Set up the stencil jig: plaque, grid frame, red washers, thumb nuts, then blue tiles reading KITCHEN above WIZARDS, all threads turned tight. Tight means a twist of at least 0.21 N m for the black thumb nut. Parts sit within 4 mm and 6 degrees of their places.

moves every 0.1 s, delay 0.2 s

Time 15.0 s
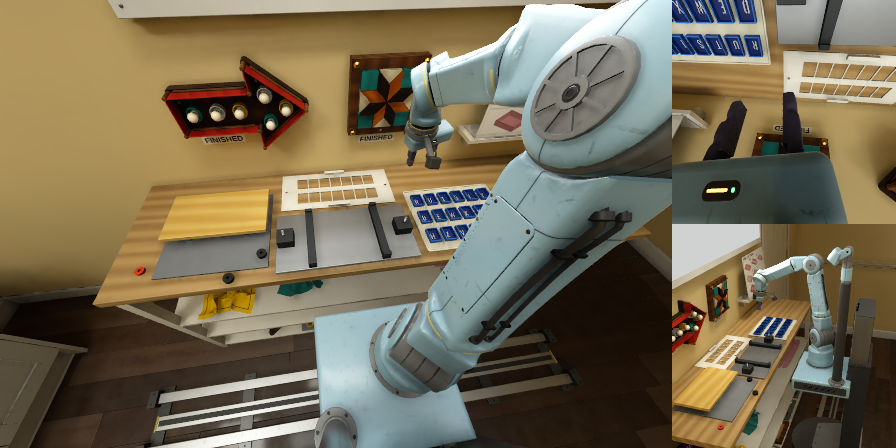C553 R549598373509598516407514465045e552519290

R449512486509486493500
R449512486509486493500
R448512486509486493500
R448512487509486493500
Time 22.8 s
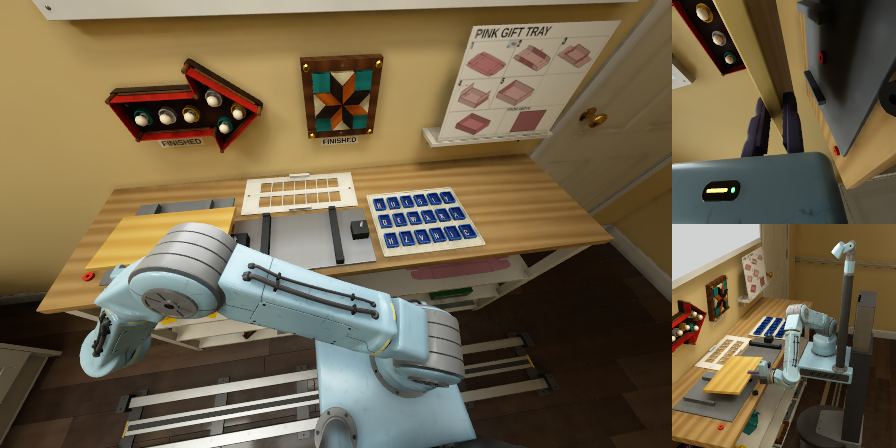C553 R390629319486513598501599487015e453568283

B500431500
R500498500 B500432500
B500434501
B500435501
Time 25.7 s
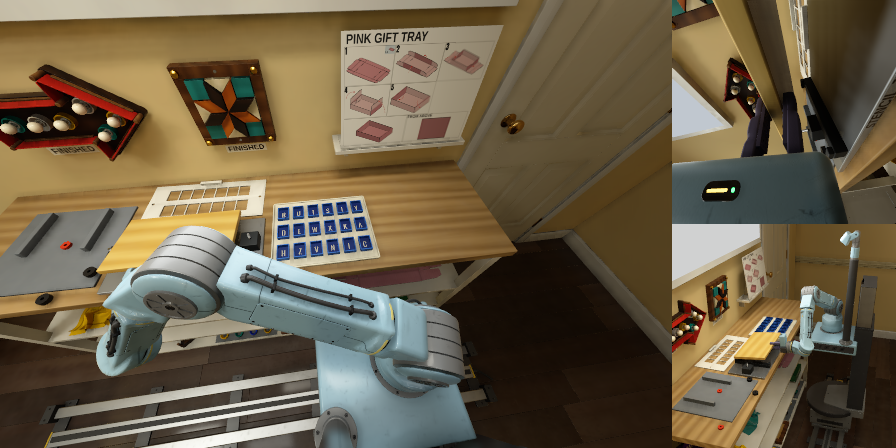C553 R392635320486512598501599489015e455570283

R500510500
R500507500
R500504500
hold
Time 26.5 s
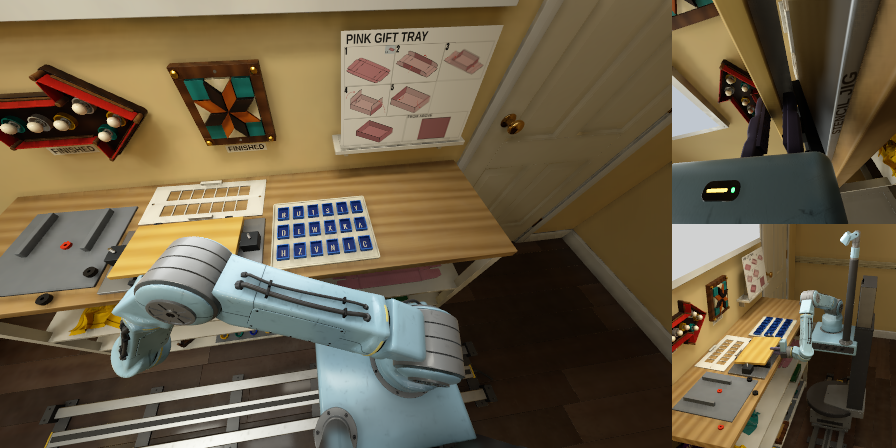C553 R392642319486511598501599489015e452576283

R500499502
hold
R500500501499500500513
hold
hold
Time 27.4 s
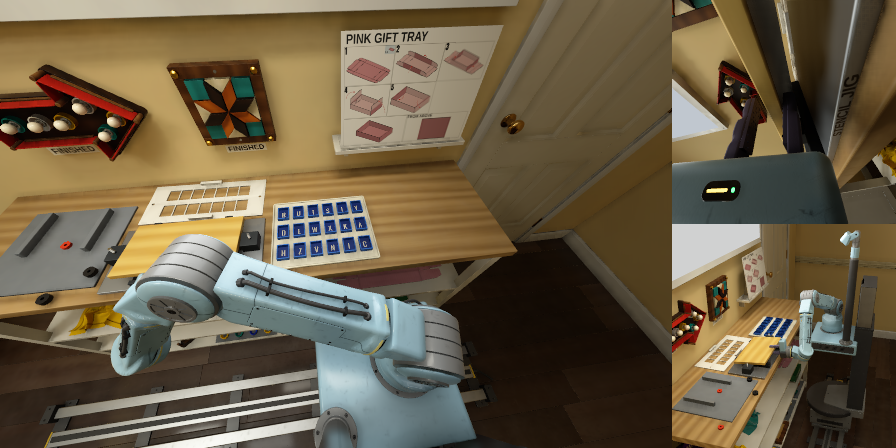C553 R392642320486512598501599488028e452576284

R500513499
R500511497498500500500
R502506488
R503498478499500500500e500497492
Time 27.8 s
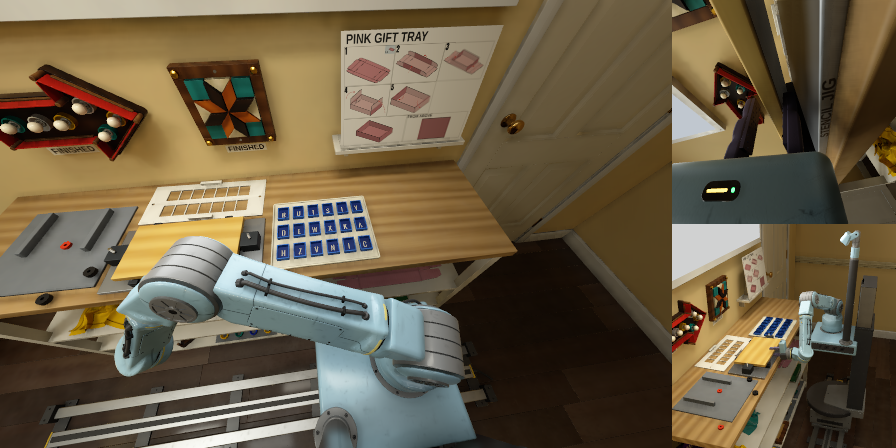C553 R392647320486514598501599486028e451579284

R504490474495500499500
R505483479491500499500
R506476487486500498500
R506474495483500497500
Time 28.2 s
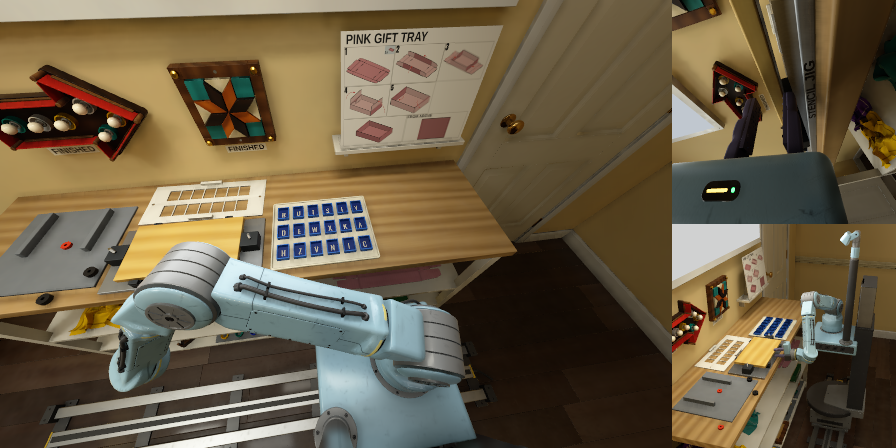C553 R394645311486520597502598480028e453574282

R507474502481500497500
R508477507481500498503
R511482515481501498500
R515488523481501497500e529482540
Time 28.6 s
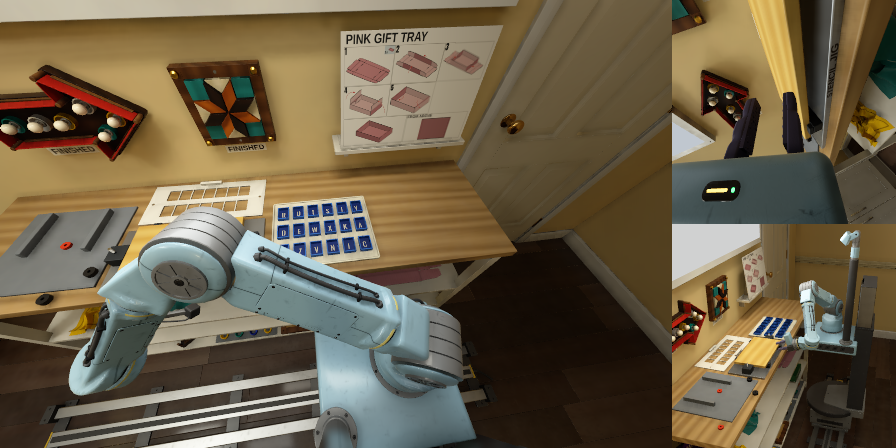C553 R396634309487544589506590457028e463560292

R518493533481500497500e532486546
R520498539481500498500e534490547
R522499541481501498500e535493545
R522499541481501498500e535496543
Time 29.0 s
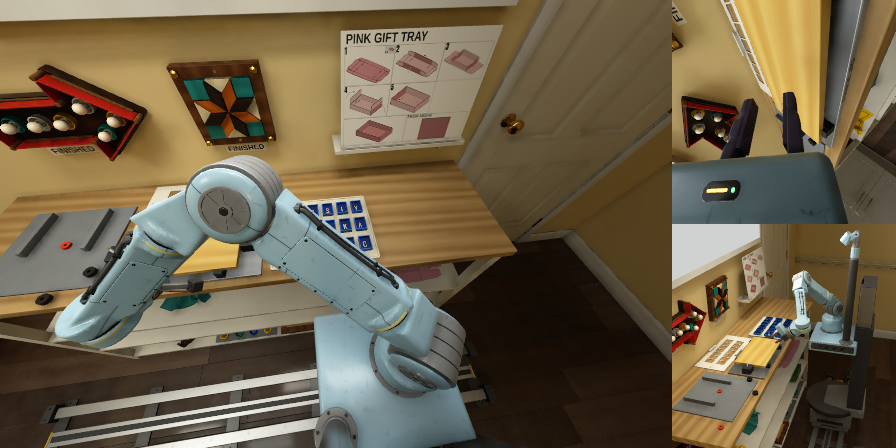C553 R402629318490565576508576436031e473555306

R522499541481500498500
R521499541481500498500
R522498541481501498500
R522498541481501497500
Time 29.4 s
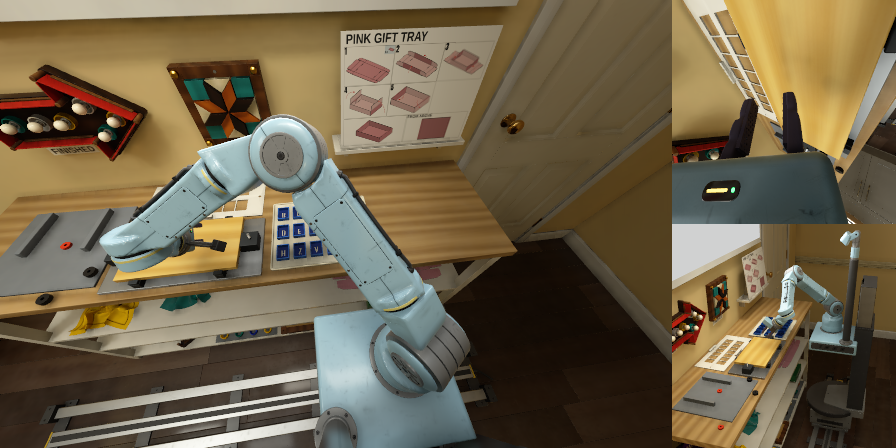C553 R412629338493585552510552415031e491553328

R522498541481500497500e528514532
R522499541482500498500e525517531
R524502544482500498500e522520529
R525505547483501498500e517522526
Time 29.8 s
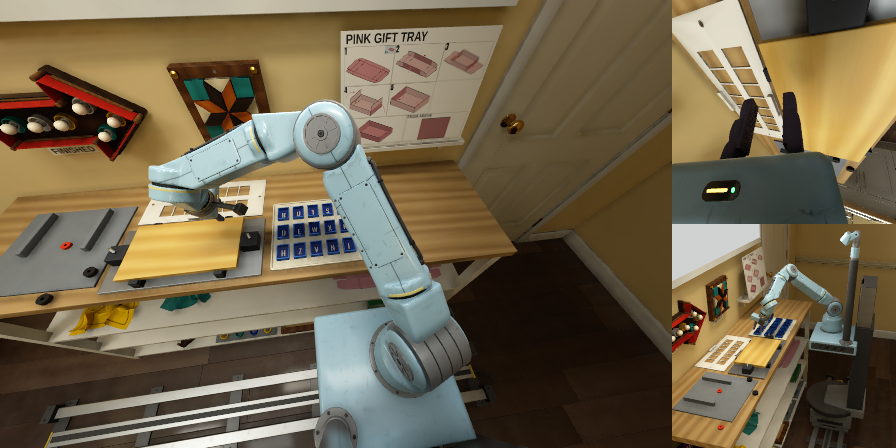C553 R421628354496596529511529405031e501556338

R526512552485501498500e514526525
R526519552490500499500e511527522
R525526549495499499500e509527520
R522528544498500499500
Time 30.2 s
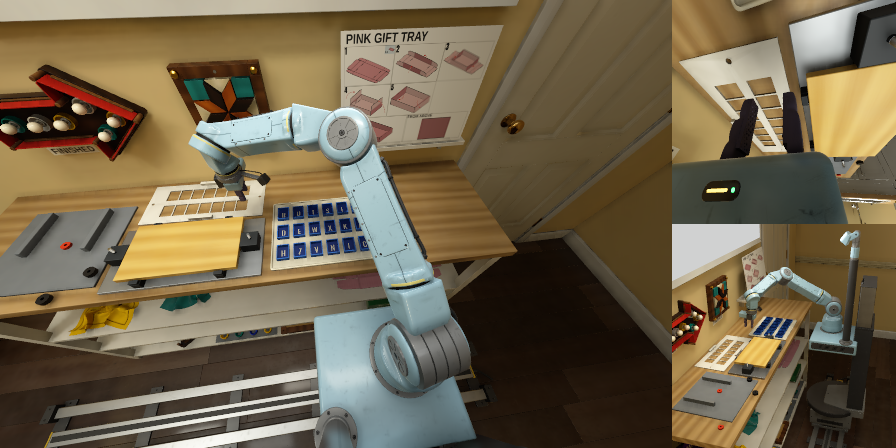C553 R431630374499600504510504401031e509566350

R516524534
R511517523
R506507511
R502502503
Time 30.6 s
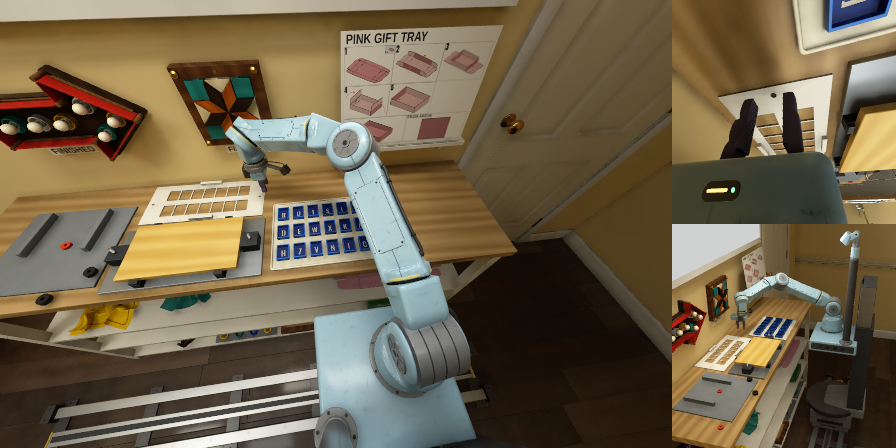C553 R441642394500600499510499401031e512578358

hold
hold
hold
hold
R499500500
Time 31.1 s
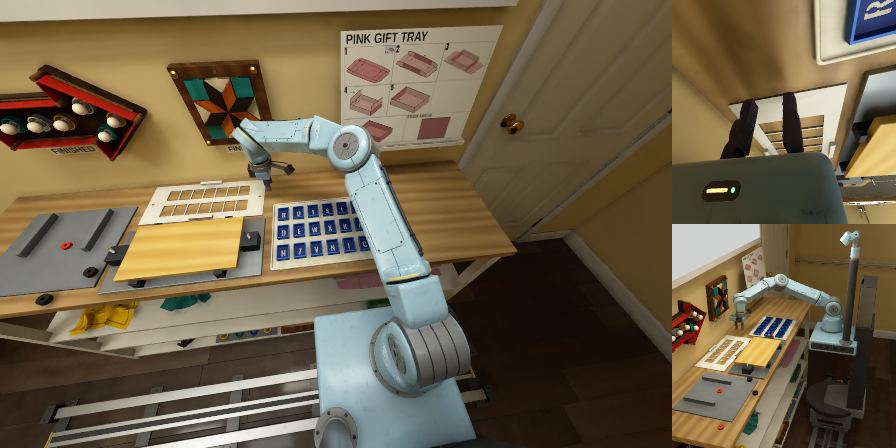C553 R442643396500600499510499401031e512578358

hold
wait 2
B500503500
B500512500
B501525500
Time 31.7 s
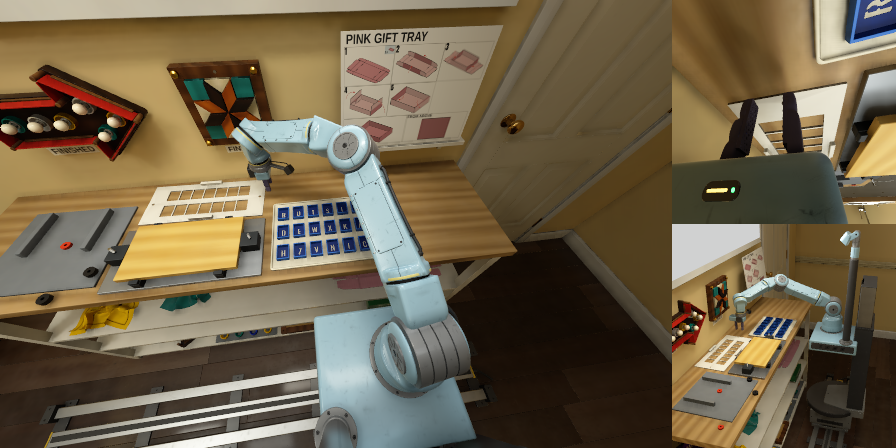C553 R442643396500600499511499401031e512578358

R498500499 B501538500
B500549500
B500555500
B500559499
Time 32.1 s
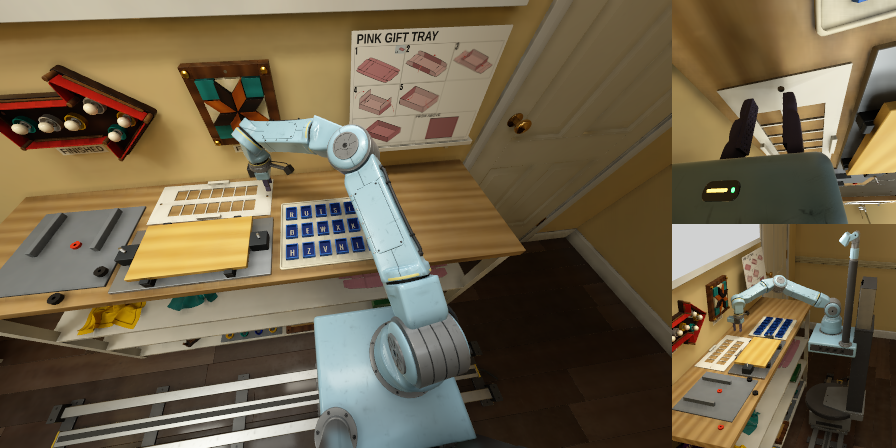C553 R442643396500600499511499401031e509578357

B500560499
B500559500
B500554500
B501546500
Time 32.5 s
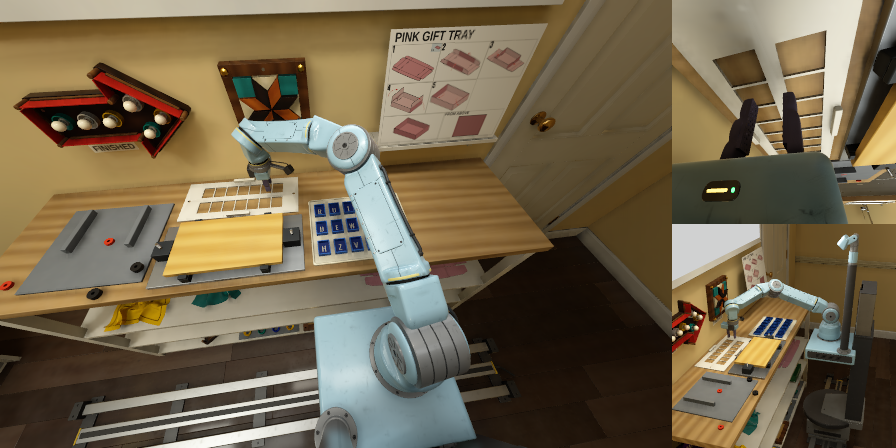C553 R442643396500600499511499401031e509578357

B500537500
B499524500
B500512499
hold
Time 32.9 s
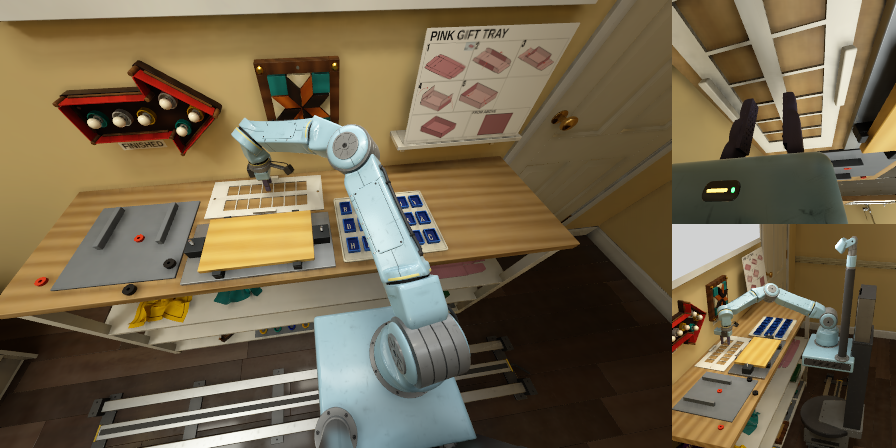C553 R442643396501600499510499401031e511578358

hold
hold
hold
hold
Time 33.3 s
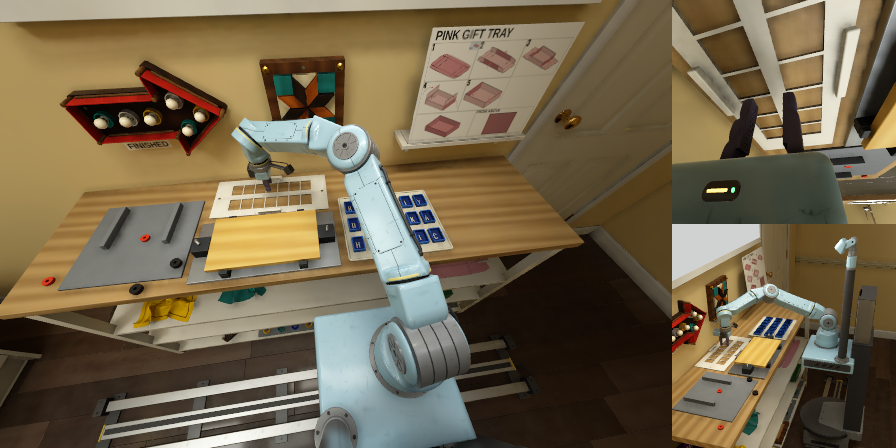C553 R442643396500600499510499401031e512578358

R499512500
R499525500501500501500
R499528500
R500520500
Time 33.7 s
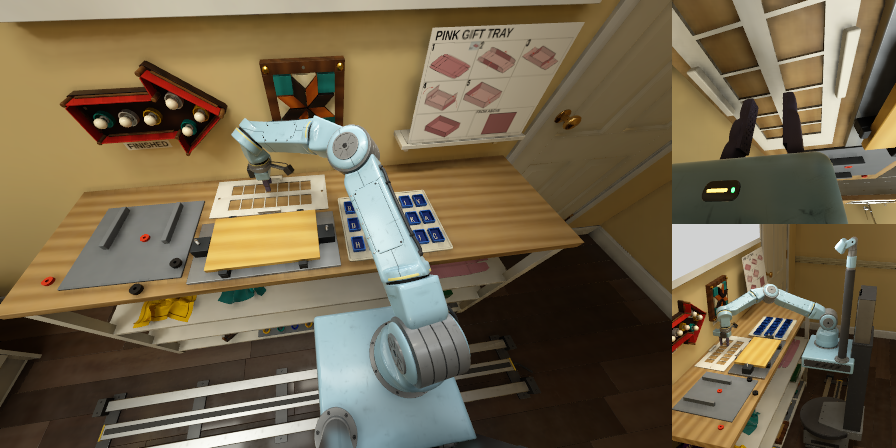C553 R441645396500600499510499401031e512579358

R500512500
R500504500
hold
R500500500500499500469
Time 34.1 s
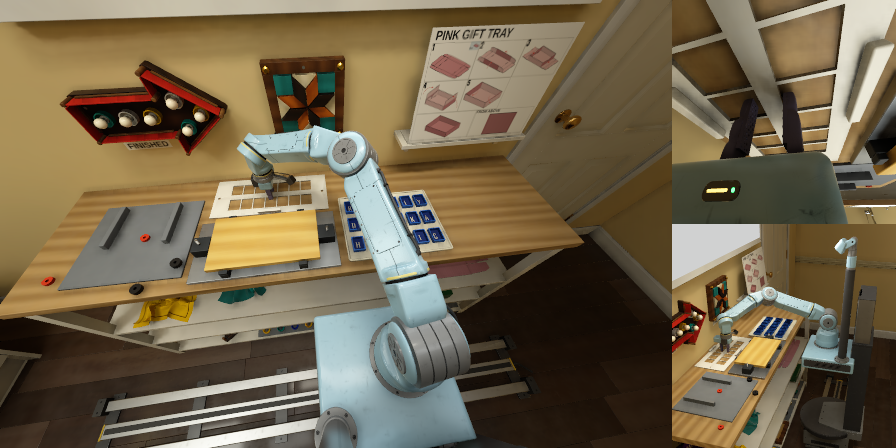C553 R441654396500600500510500401031e512583360

R500500500
hold
hold
hold
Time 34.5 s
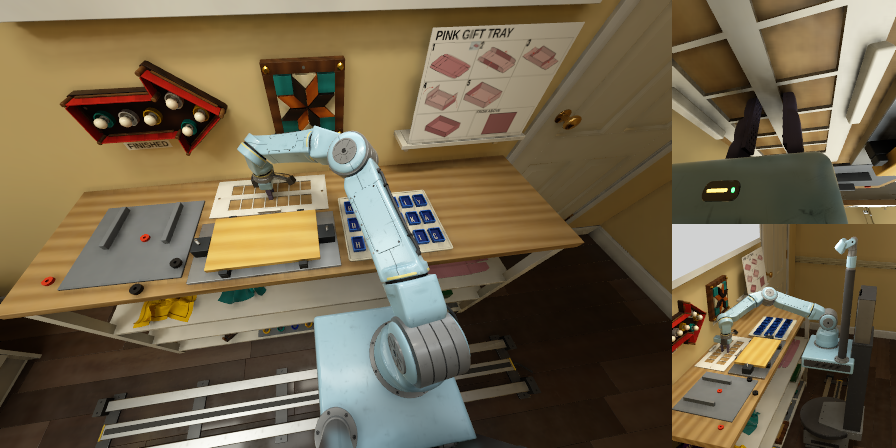C553 R441654396500600500511500401022e512583360

hold
R500497500
R500485500
R500471499
R500458492e505478492
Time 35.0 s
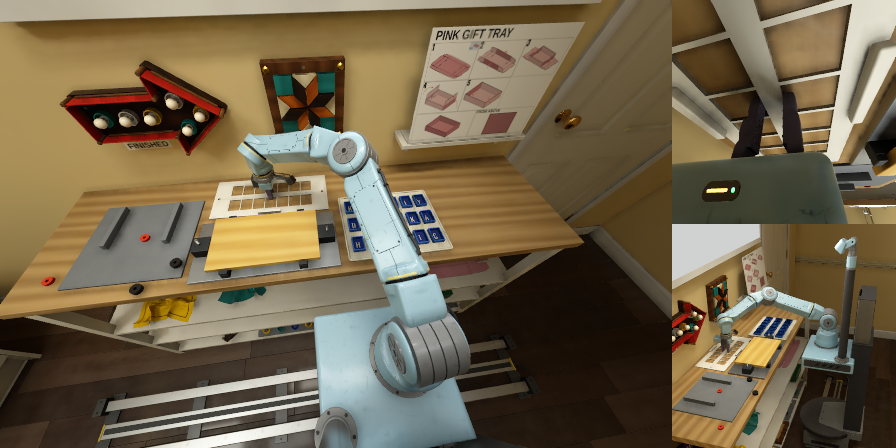C553 R441654396500600500511500401022e512583360

R502454483
R504463468
R506478455
R507492449
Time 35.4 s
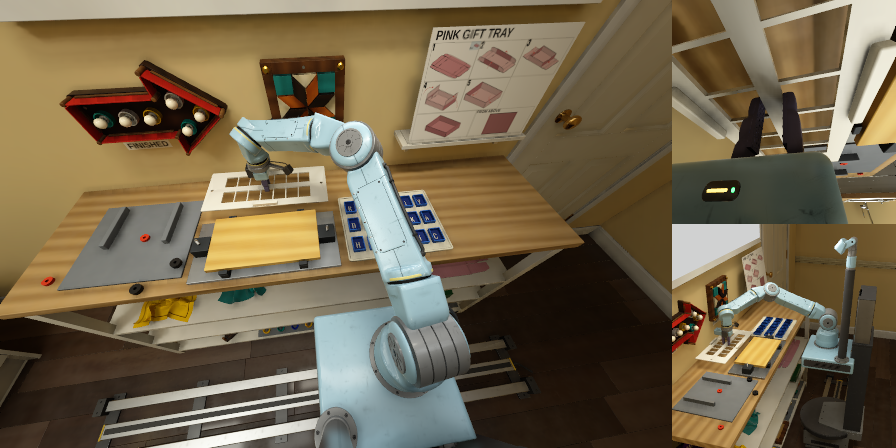C553 R442639392500600500511500401022e514574356

R507497447500499500500e516480492
R507500445
R507500447499499500500
R507500445
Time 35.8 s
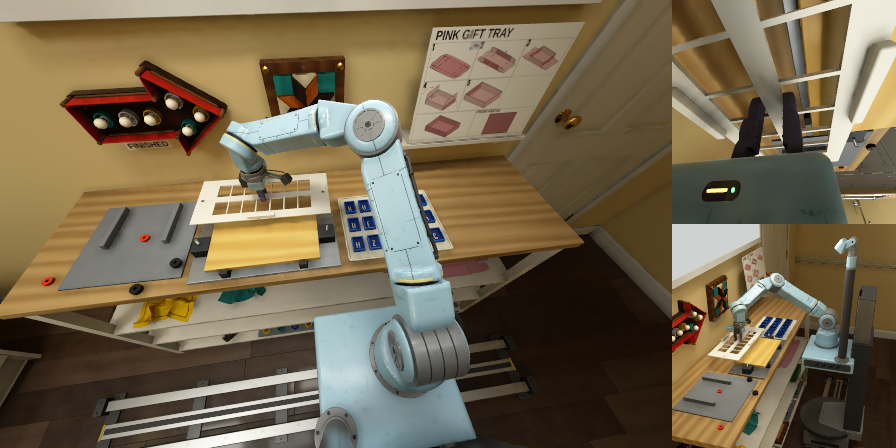C553 R445633369499600501512501401022e523560351

R506500448500499499500e503486490
R505504461
R503507476500499500500
R501505489
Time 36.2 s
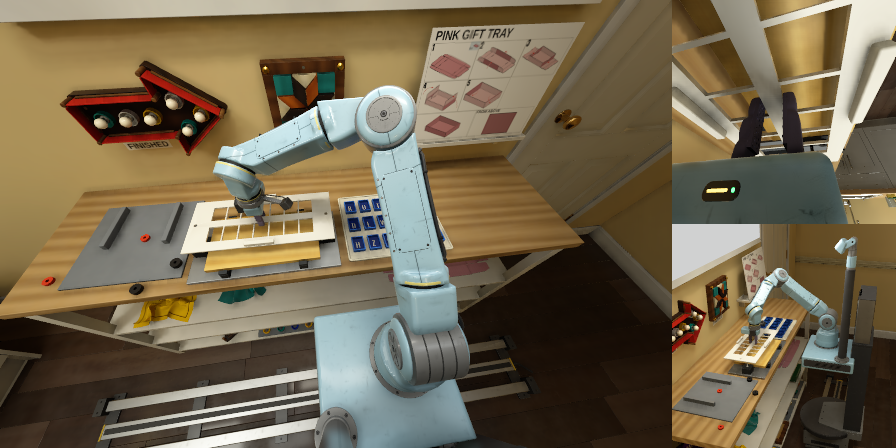C553 R447633348500600500513500401022e525555347

hold
R500499500
hold
hold
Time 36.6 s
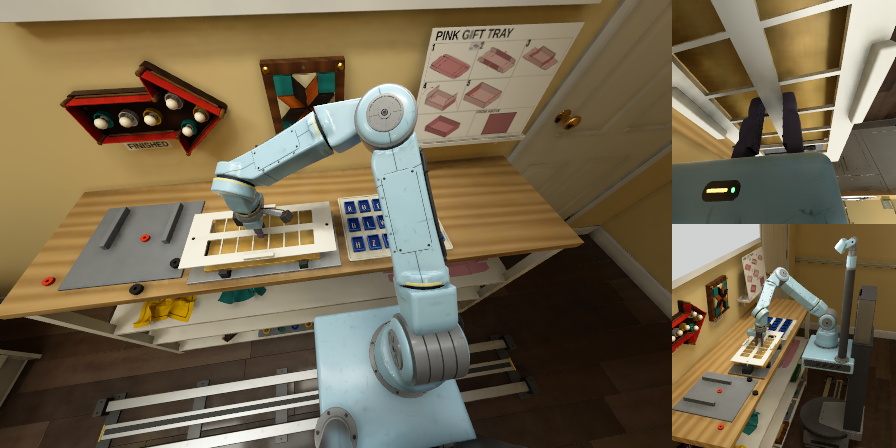C553 R448635342500600500513500401022e524554346

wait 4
R501500500
hold
hold
hold
R500501501501500500500
R500503502
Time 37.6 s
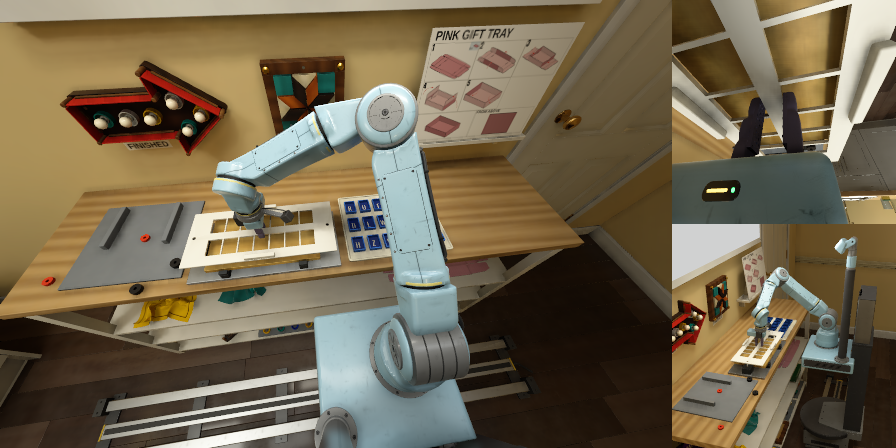C553 R449636342500600500513500401022e524554346

R500507501501500500500
R500510500
R500510500
R500509500
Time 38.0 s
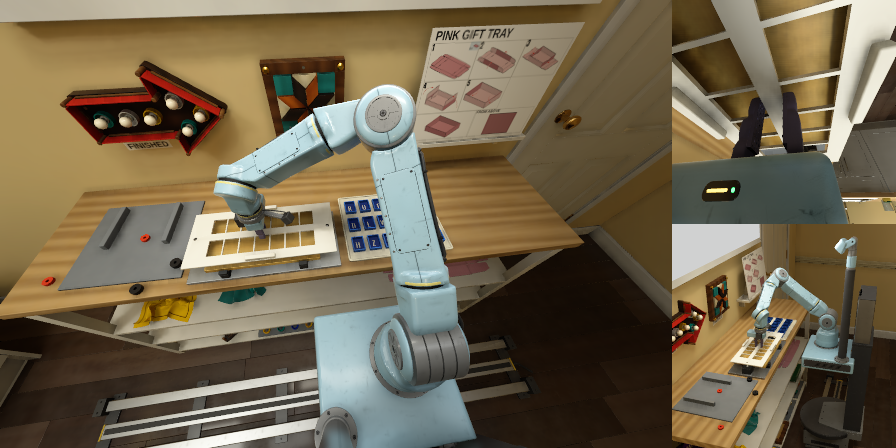C553 R449639342500600501513501401022e523555347

R500508500
R500506500
R500504500
hold
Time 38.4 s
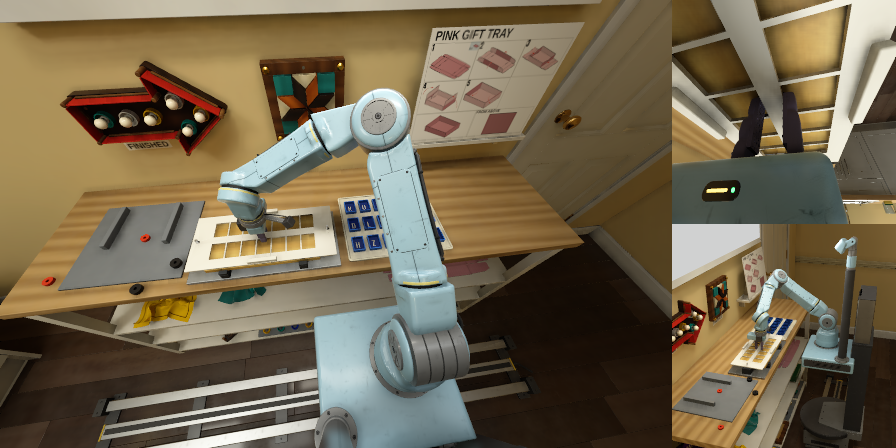C553 R448642342500600502513502401022e522556348

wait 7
R499504500
hold
R498504501
hold
hold
R500500500
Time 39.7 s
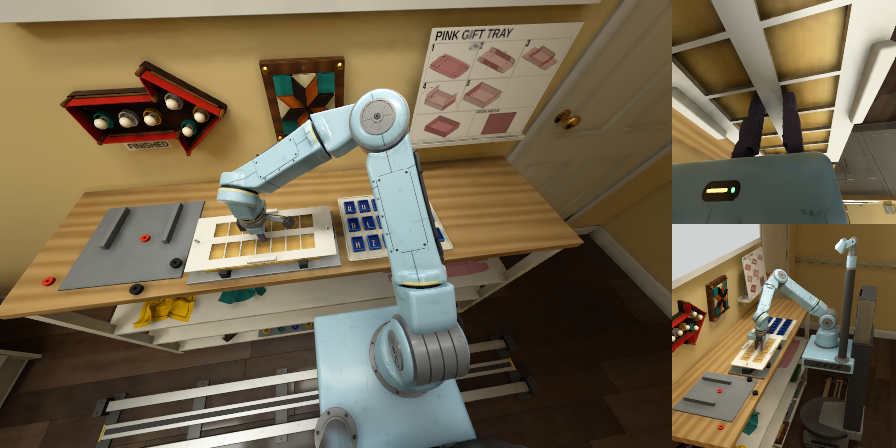C553 R448643342500600501513501401022e522557348

R501500499
hold
hold
hold
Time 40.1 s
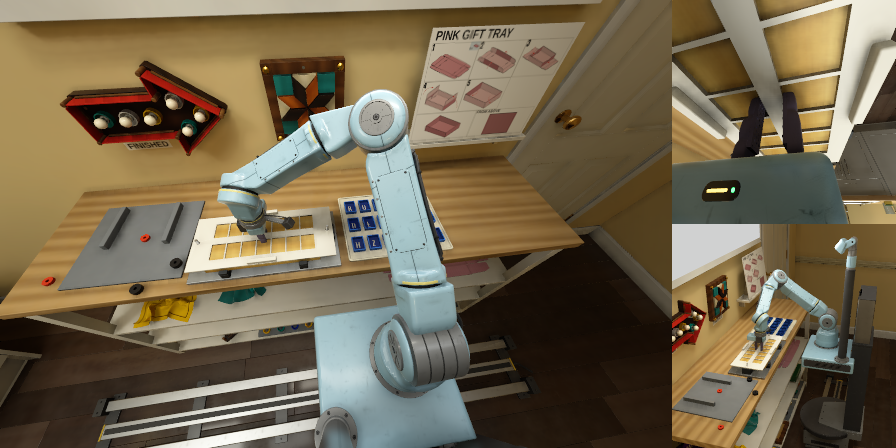C553 R448643342500600501513501401022e522557348

R500500500500500500510
R500500500500500500506
hold
hold
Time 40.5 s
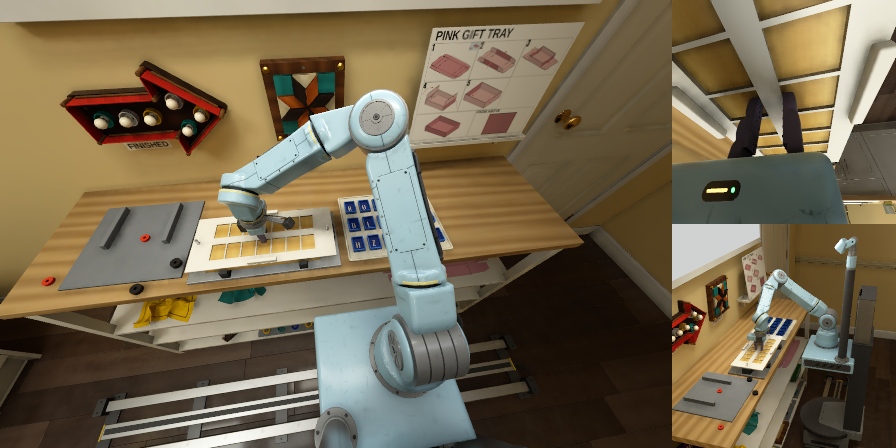C553 R448643342500600501513501401029e522557348

R500499500
R500490499
R499481500500500500508
R491477509e500496496
R482480521e492503500
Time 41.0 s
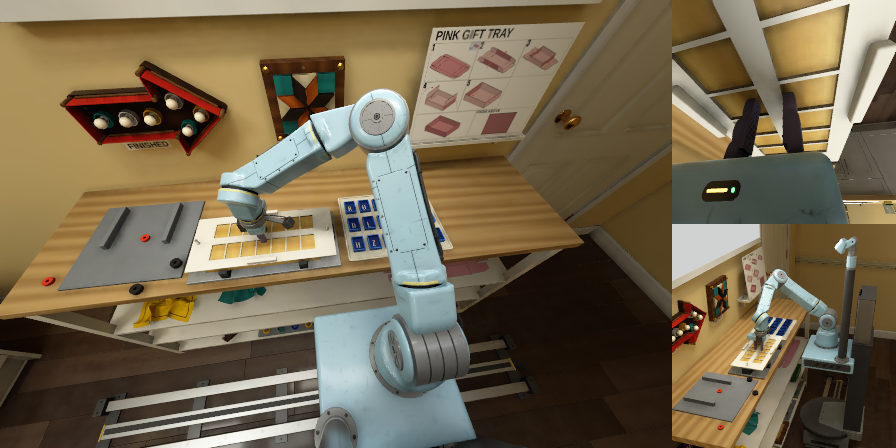C553 R448640342500600501513501401028e523555347

R474489528e484511504
R473497529499500501500
R477502525
R485502517
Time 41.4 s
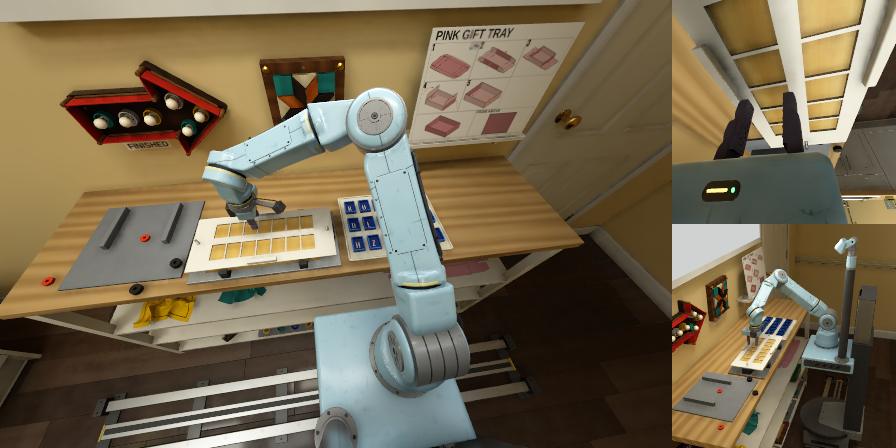C553 R440633351500600501513501401036e517558348

R493500507
R498500503
hold
hold
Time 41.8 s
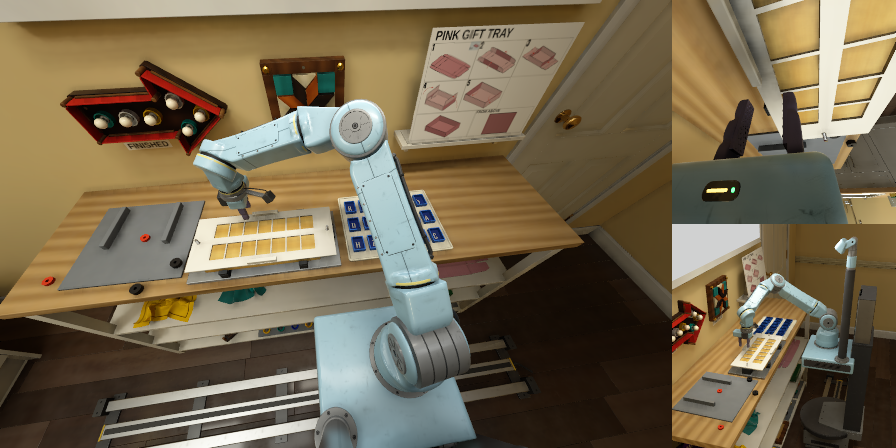C553 R434633357499600500513500401036e513561348

hold
B500505500
B500514500
B500525500
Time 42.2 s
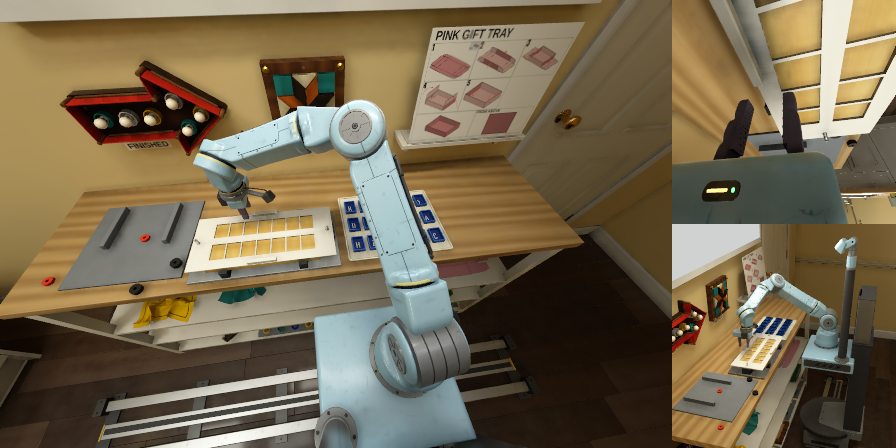C553 R434633357499600500513501401036e514561349

B500535500
B500544500
B500553500
B501559500
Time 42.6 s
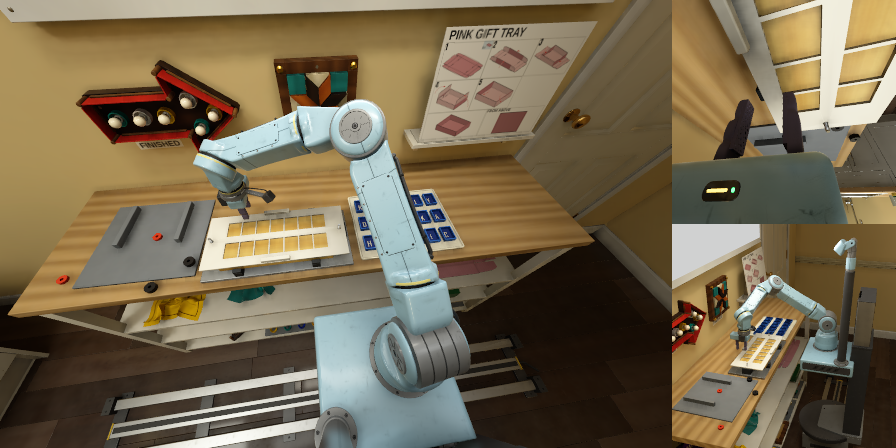C553 R434633357499600500513501401036e513561348

B501562500
B500565500
B499565500
B500564500
